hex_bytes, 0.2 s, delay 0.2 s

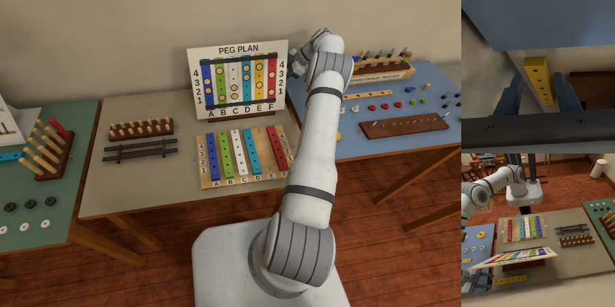R 208 639 823, -58 81 9, 4 14 -99, 40. Base. Camera 675, 0 83 55, 100 0 0

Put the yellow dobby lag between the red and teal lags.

7AB7F690380880280C9B8800800800
